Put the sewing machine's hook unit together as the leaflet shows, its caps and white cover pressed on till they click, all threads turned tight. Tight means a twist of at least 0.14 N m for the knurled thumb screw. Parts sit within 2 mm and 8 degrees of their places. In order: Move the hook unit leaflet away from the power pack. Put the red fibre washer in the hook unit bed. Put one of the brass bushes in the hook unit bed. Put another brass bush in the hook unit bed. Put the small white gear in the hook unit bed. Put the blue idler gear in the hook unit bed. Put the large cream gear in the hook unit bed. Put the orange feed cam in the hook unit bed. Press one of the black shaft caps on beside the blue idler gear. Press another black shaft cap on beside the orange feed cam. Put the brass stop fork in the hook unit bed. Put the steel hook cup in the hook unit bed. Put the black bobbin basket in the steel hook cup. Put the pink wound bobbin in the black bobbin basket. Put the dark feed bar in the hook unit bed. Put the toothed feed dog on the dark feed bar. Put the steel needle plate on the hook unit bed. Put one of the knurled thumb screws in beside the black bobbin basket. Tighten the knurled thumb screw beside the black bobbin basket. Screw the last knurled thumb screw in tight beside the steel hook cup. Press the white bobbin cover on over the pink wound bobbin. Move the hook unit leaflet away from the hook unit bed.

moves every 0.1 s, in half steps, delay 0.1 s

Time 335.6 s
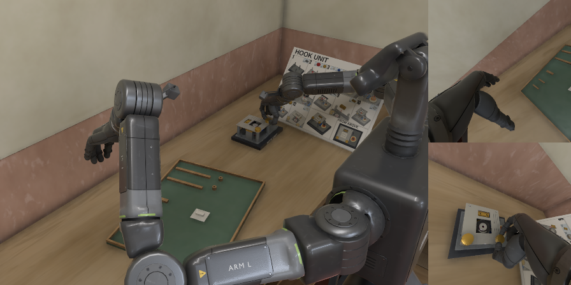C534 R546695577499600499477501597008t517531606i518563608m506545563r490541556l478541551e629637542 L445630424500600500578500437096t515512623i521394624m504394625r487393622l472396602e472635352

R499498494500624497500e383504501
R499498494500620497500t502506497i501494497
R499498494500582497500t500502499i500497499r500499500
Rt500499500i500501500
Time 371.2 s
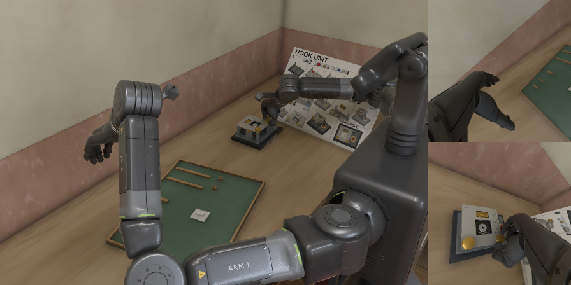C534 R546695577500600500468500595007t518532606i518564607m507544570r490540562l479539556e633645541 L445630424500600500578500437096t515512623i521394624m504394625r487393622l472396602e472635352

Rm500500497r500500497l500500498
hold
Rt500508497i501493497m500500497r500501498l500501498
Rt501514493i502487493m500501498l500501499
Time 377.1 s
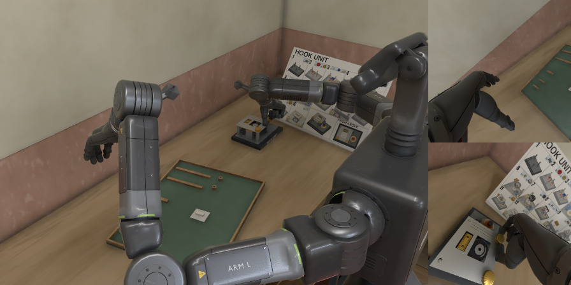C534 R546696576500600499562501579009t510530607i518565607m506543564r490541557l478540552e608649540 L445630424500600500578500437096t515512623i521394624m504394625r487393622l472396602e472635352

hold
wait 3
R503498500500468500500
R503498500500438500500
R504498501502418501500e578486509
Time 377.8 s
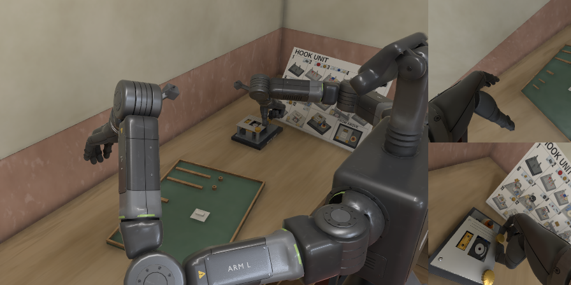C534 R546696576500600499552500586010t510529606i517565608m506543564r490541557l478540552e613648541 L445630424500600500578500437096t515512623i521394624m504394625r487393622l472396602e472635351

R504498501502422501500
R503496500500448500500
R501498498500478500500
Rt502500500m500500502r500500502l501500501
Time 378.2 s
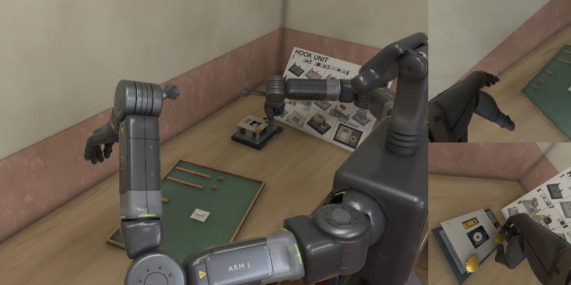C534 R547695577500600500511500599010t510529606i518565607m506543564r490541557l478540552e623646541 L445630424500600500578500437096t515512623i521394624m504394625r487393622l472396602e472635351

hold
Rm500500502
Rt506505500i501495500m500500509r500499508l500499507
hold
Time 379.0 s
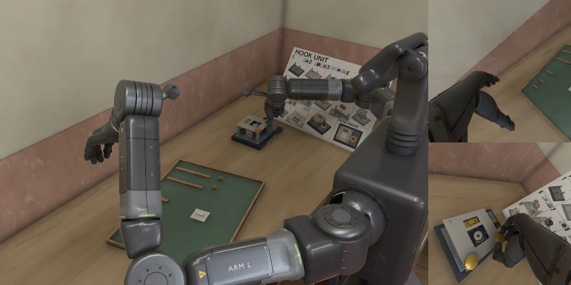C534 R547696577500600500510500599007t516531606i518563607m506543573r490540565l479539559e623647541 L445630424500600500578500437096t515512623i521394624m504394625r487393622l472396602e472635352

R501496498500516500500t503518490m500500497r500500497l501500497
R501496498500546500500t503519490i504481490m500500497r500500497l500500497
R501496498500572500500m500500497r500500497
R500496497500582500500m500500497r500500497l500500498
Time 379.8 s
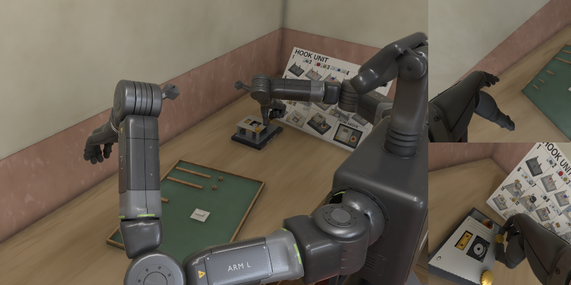C534 R547695576499600500561500579006t511532606i518562607m506543566r490541558l479540553e609648540 L445630424500600500578500437096t515512623i521394624m504394625r487393622l472396602e472635351

hold
Rt505510495i502490495
Rt500499500i500499500m500500501r500500501l500500501
Ri500501500
R498498499t500498500i500502500
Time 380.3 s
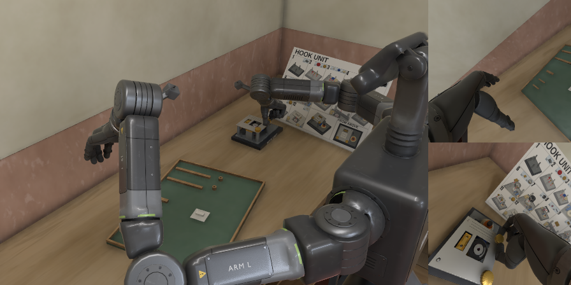C534 R547695576500600500561500579007t511531606i518563608m506543565r491541558l478541552e609648540 L445630424500600500578500437096t515512623i521394624m504394625r487393622l472396602e472635351

Rt500498500i500502500
Rt500498500
hold
hold
hold
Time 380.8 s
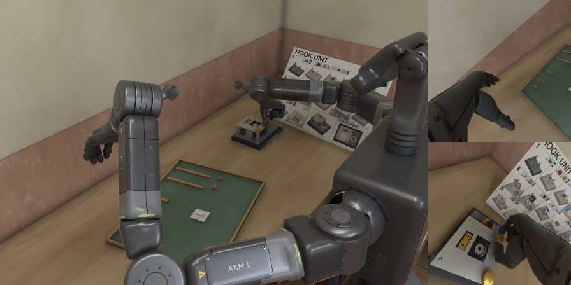C534 R546695576500600500561500579010t511529606i518565607m506543565r491541558l478541553e608648540 L445630424500600500578500437096t515512623i521394624m504394625r487393622l472396602e472635351

Ri500500499
R503498500
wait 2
R503498500t501500500m500500501
Ri500500501m500500502r500500501l500499501
Rt503500500m500500504r500500502l501499502
R503498500500496500500t504500500m500500506r500498503l501499504
R503498500500468500500t504500500m500500506r500498503
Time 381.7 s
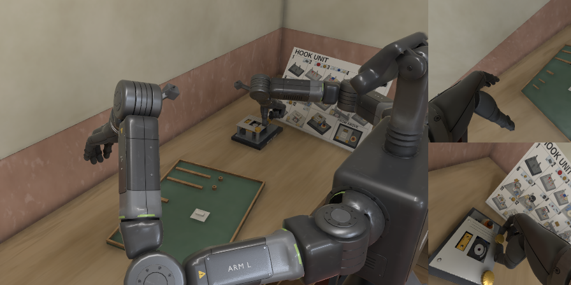C534 R546695577500600500560500580010t514529606i518565608m506543569r491540560l479539555e609648540 L445630424500600500578500437096t515512623i521394624m504394625r487393622l472396602e472635351

R503498500500438500500t503500500r500499503l500500503
R504498501500418500500l500500502
R504498501500422500500t501500500r500500502l500500502
R503498500502448501500
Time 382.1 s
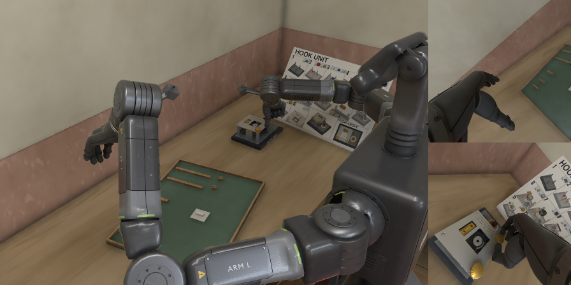C534 R547696577500600500519500598011t517528607i518565608m506543573r491539563l479539558e621647541 L445630424500600500578500437096t515512623i521394624m504394625r487393622l472396602e472635351

R501498498502476501500r499501501
Rr499501501
Rm500500501
Rr500501501
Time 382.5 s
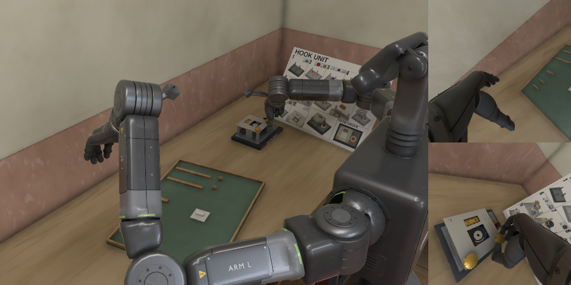C534 R547696577500600500508500600011t517528607i518565608m506543573r490540565l479539559e624647541 L445630424500600500578500437096t515512623i521394624m504394625r487393622l472396602e472635351

Rt501505500i501495500r500500501l500500501
Rr500500501
Rt501503500i500499500
Rt501506496i501494496m500500499r500500499l500500499
Rt501514492i502487492m500500497r500500497l501500497
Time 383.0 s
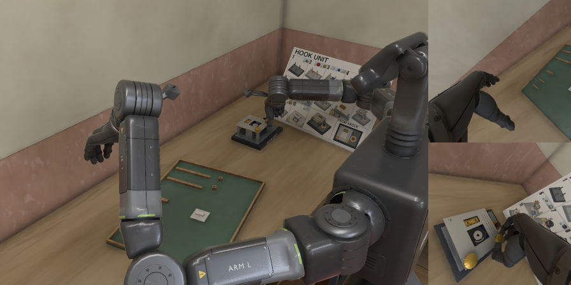C534 R547696577500600500508500600007t518531607i518563608m506543574r490540566l478539560e624647541 L445630424500600500578500437096t515512623i521394624m504394625r487393622l472396602e472635351

R500498500t502519490i503481489
R500496500500518500500i503482490m500500497r500500497l501501497e483494502
R500496500499548502500t502519490i503481489m500500497r500500497
R498498499499574502500m500500497l500500498
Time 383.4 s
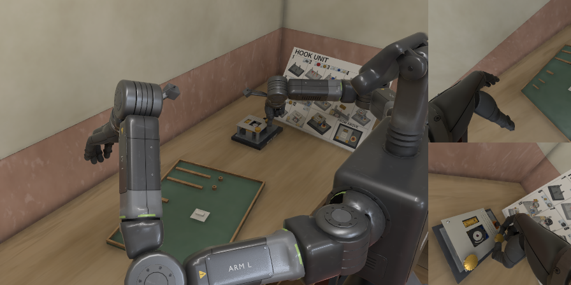C534 R547696577500600500521500598007t517531607i520563608m506543570r490540562l479540556e620647541 L445630424500600500578500437096t515512623i521394624m504394625r487393622l472396602e472635352

R498498499500584500500m500500497r500500497l500500498
R500498497501570498500
R503498497500538500500t508520489m500500497r500501497l500501498
R503498497500514500500
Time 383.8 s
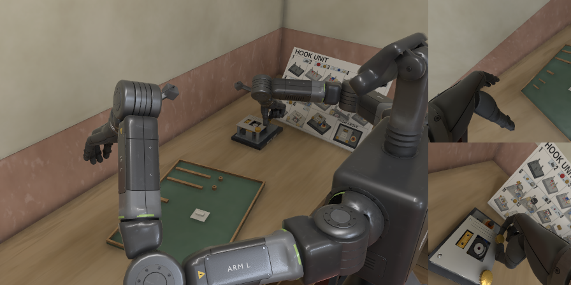C534 R546696577499600500560500580006t511532606i520562608m506543566r490540559l478540553e609649540 L445630424500600500578500437096t515512623i521394624m504394625r487393622l472396602e472635352

Rt510520489m500500497l500501498
hold
Rt508515492i501486492m500501499r500501499
Rt503505498i500495498m500500501r500501500
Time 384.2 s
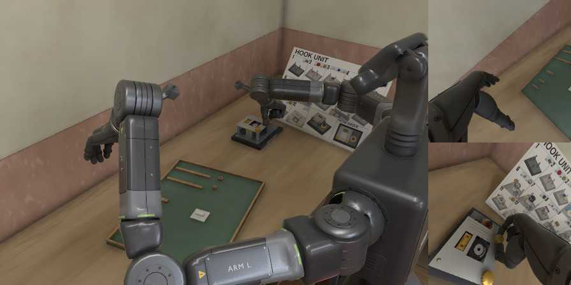C534 R547695576500600500561500579006t512532606i520562608m506543564r490541557l478541552e609649540 L445630424500600500578500437096t515512623i521394624m504394625r487393622l472396602e472635352

Rt499499500i501500500r500500501l500500501
Rt499498500i501501500r500499501
Rt499497500i500502500
R500498500i500502500
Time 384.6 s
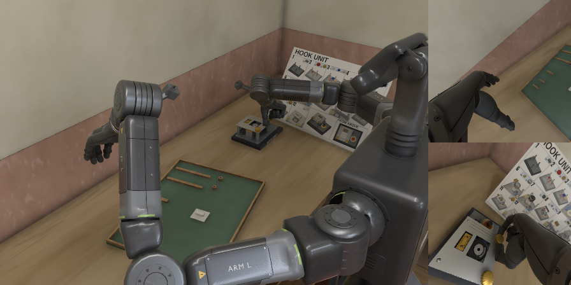C534 R547696576500600500561500579009t511530606i519564608m506543565r490540558l478541553e609649540 L445630424500600500578500437096t515512623i521394624m504394625r487393622l472396602e472635352

hold
hold
Rt502500500i499501500m500500503r500500502l500500502
Rt504500500m500500506l500500503
Rt505500500i499500500m500500506r500501504l501498504
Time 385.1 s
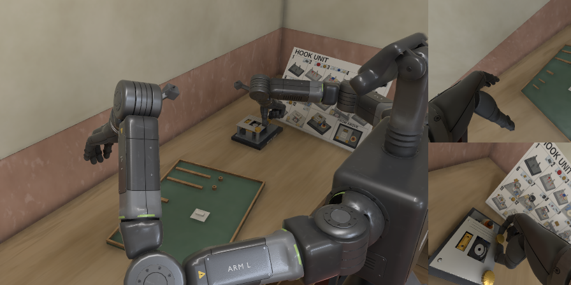C534 R546696576500600500561500579011t513528607i519566608m506543568r490540559l478541554e608649540 L445630424500600500578500437096t515512623i521394624m504394625r487393622l472396602e472635352

Rt504500500i499500500m500500506r500500504l501499502
R503486500r500500504l500500502
R501466498l500500502
R498450490t500496500i499504500r500500502e495474503
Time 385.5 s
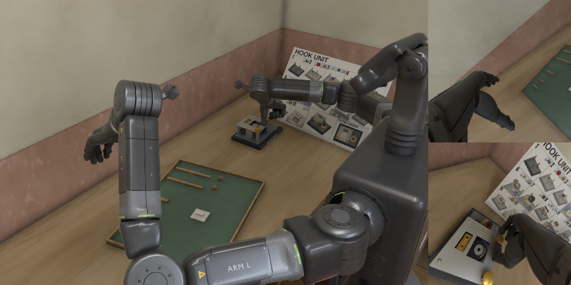C534 R546693577500600500561500579011t517528607i518566608m506543573r490541564l478540558e608648540 L445630424500600500578500437096t515512623i521394624m504394625r487393622l472396602e472635352

R489448476500496500500r500500502e492462504
R479460460500486500500t500497500m500500501l500499501e492458504
R472480446500474500500e497460503
R465496433498462499500e496464502
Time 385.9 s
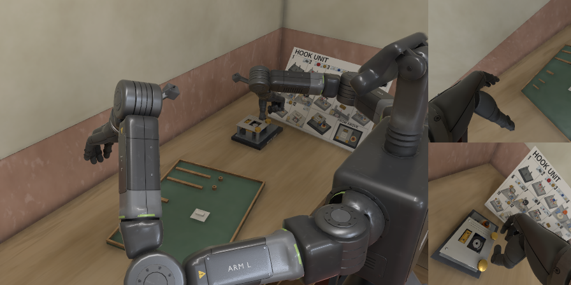C534 R543686570500600501554500584017t517524607i517570608m506543574r490540566l478539559e608641541 L445630424500600500578500437096t515512623i521394624m504394625r487393622l472396602e472635351

R458504422498458499500l501500501e490478500
R451506414499458502500e484492497
R449508410499458502500e475502495
R449506410500458500500e469504493
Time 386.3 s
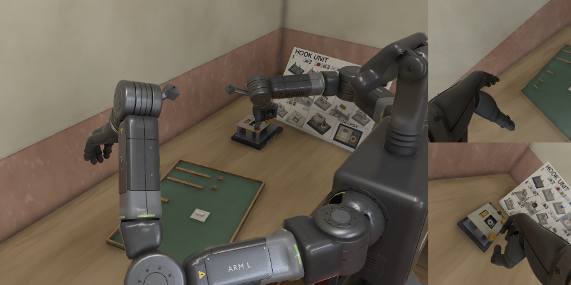C534 R533687554500600500529500596017t517524607i517570608m506543574r490540566l479539560e605638540 L445630424500600500578500437096t515512623i521394624m504394625r487393622l472396602e472635351

R451506408500458500500e464506491
R451506408500458500500e462504490
R452506410499458502500e460502488
R451508411499458502500
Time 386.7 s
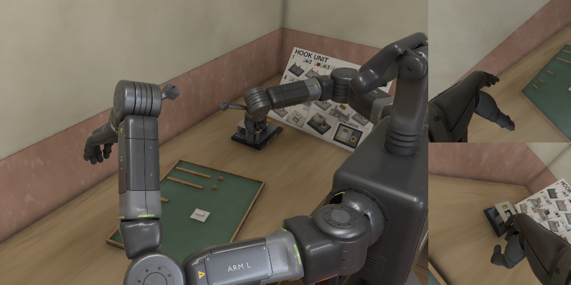C534 R523689536500600500500500600017t517524607i517570608m506543574r490541566l479539560e598639538 L445630424500600500578500437096t515512623i521394624m504394625r487393622l472396602e472635351

R453506412499458502500
R453506412500458500500
R452506410500458500500
R452508410500458500500e451500478
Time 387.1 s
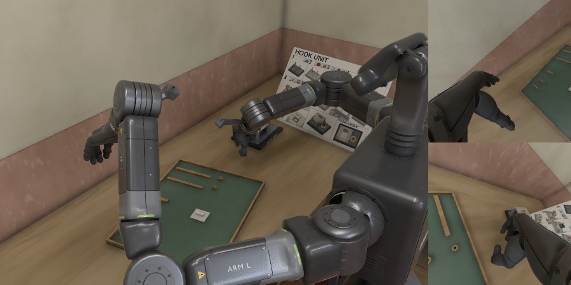C534 R515690521500600500476500597017t517524607i517570608m506543574r490541566l479539560e591640536 L445630424500600500578500437096t515512623i521394624m504394625r487393622l472396602e472635352

R452508410499458502500e452498477
R451506411499458502500
R451506411500458500500
R451506411500458500500
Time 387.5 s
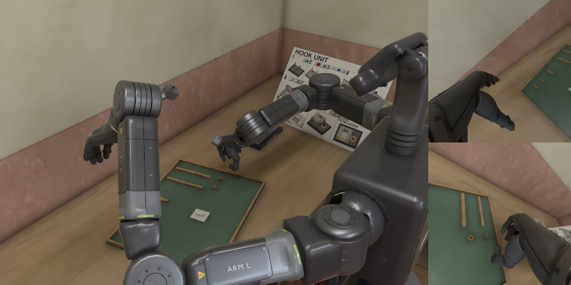C534 R503692501500600500446500584017t517524607i517570608m506543574r490541566l479539560e579640530 L445630424500600500578500437096t515512623i521394624m504394625r487393622l472396602e472635351

R451506411499458502500
R453506412499458502500
R454506411499456502500
R453506412500458500500
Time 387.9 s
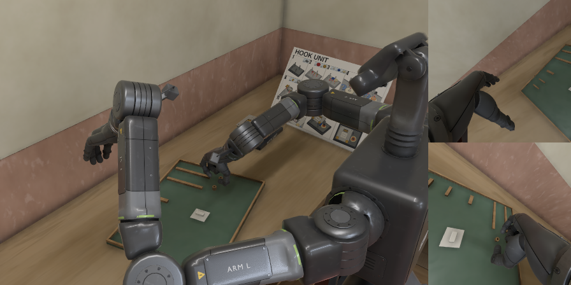C534 R493694484500600500424500565017t517524607i517570608m506543574r490541566l479539560e570642523 L445630424500600500578500437096t515512623i521394624m504394625r487393622l472396602e472635352

R454506414499458502500
R461510427499464502500
R472516446499472502500
R484524466499484502500
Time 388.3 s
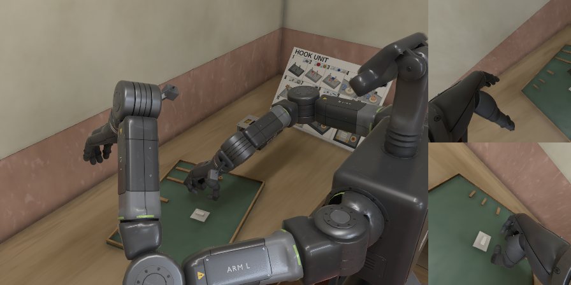C534 R485696469501600500411501545017t517524607i517570608m506543574r490541566l479539560e562645516 L445630423500600500578500437096t515512623i521394624m504394625r487393622l472396602e472635352

R492532481499492502500
R499530492
hold
hold
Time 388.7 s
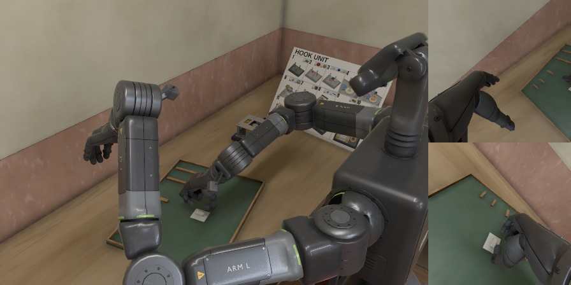C534 R484702466500600499409500542017t517524607i517570608m506543574r490541566l479539560e561648514 L445630424500600500578500437096t515512623i521394624m504394625r487393622l472396602e472635352

hold
hold
hold
R503498503
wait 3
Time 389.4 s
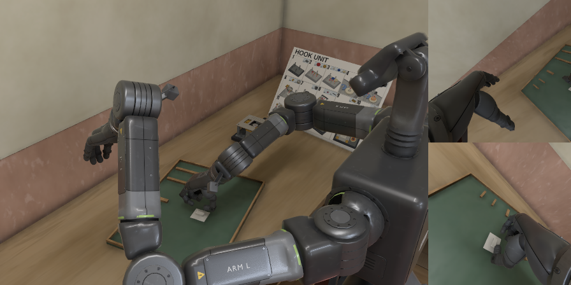C534 R484702467500600499409500542017t517524607i517570608m506543574r490541566l479539560e562648515 L445630424500600500578500437096t515512623i521394624m504394625r487393622l472396602e472635352

R503510500e497498497
R504522498503498500500
R504526498
R504524498
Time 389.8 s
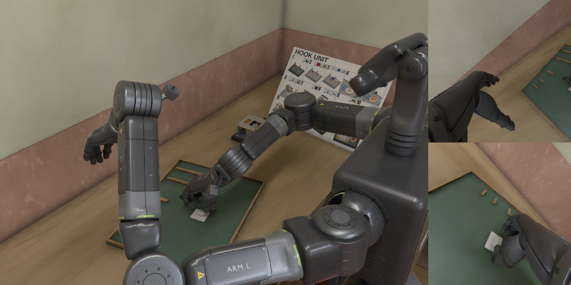C534 R484705466500600501409500541017t517524607i517570608m506543574r490541566l479539560e561649514 L445630424500600500578500437096t515512623i521394624m504394625r487393622l472396602e472635352

R504522501
R504518501
hold
R503502500
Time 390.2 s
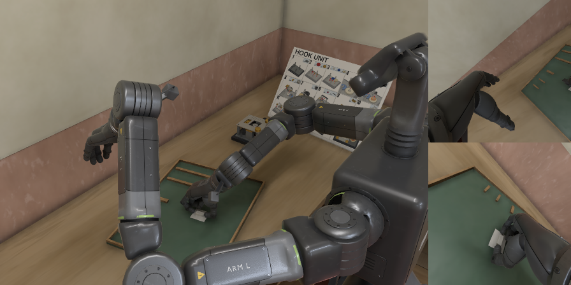C534 R484709466500600501409500541017t517524607i517570608m506543574r490541566l479539560e562651514 L445630424500600500578500437096t515512623i521394624m504394625r487393622l472396602e472635352

hold
Rt501505500i501495500
hold
Ri501495500
Rt500498499i500499499
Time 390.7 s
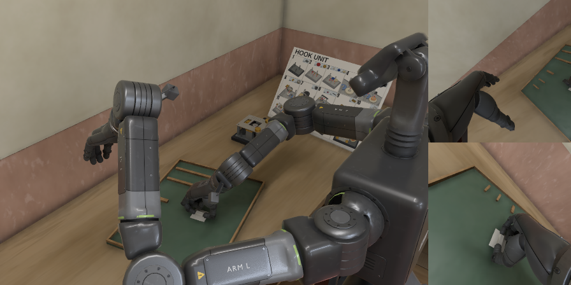C534 R484709466500600501409500541012t517527607i518566608m506543574r490541566l479539560e562651514 L445630424500600500578500437096t515512623i521394624m504394625r487393622l472396602e472635352

Rt500500498i500497498m500500499r500500499l500500499
Rt500504498i501495497m500500497r500500497l500500497
Rt500506498i501495498
Rt500505499m500500497r500500497l501500497
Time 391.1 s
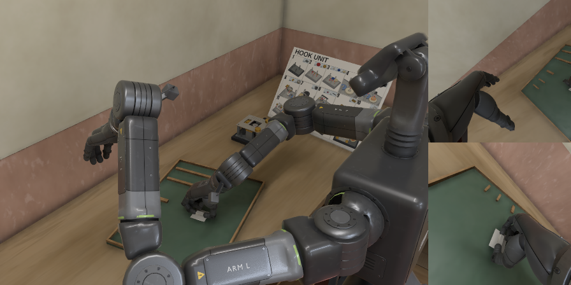C534 R484709466500600501409500541012t517527606i518565607m506543573r490541565l479539559e562651514 L445630424500600500578500437096t515512623i521394624m504394625r487393622l472396602e472635352

Rt500506498i500494498m500500497r500500497l501501497
Rm500500497
Ri501493498m500500497r500500497l500500498
Rm500500497l500500498
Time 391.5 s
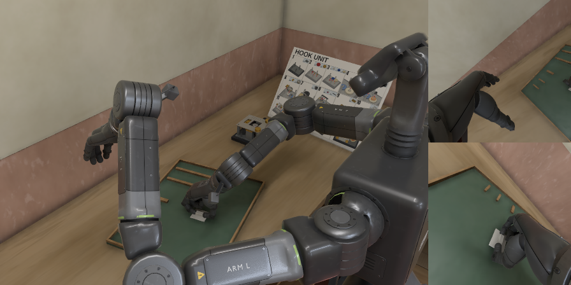C534 R484709466500600501409500541011t517528606i517565608m506543569r491540561l479540555e562651514 L445630424500600500578500437096t515512623i521394624m504394625r487393622l472396602e472635352

Rm500500497r499500497l500500498
R503494500
R503478500i501493497m500500497r500501498l500501498
R503456503
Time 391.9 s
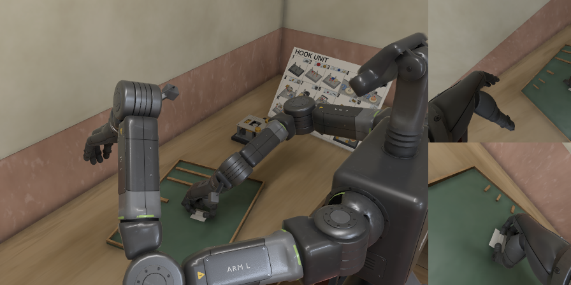C534 R484709466500600501409500541011t517528606i518565608m506543565r490540558l479540552e561651514 L445630424500600500578500437096t515512623i521394624m504394625r487393622l472396602e472635352

R510434516
R517428530500502500500m500502499r499501499l500501499e515458525
R523446542500516500500e517466524
R524470550500530500500e515482517
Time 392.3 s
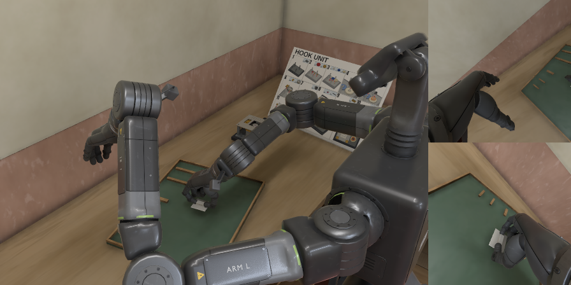C534 R486697470500600501409500542011t517528606i517565608m506544563r490542556l478541551e564644518 L445630424500600500578500437096t515512623i521394624m504394625r487393622l472396602e472635352

R531486564500540500500r500502499e520496519
R538488580500544500500e530498527
R543490589500544500500e538496533
R545488591500542500500e540496533
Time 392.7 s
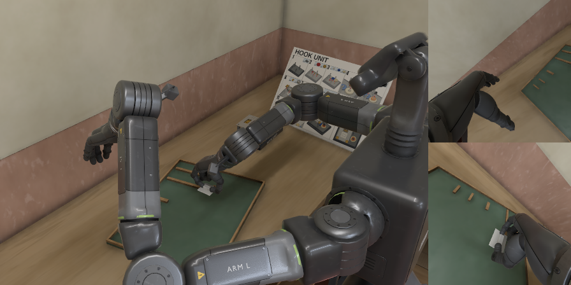C534 R492694483500600500424500565012t517528606i517565608m506545563r490543556l478542550e570643523 L445630424500600500578500437096t515512623i521394624m504394625r487393622l472396602e472635352

R543488589500542500500e539492532
R545490588500542500500
R543490589501542498500
R542488588500542500500
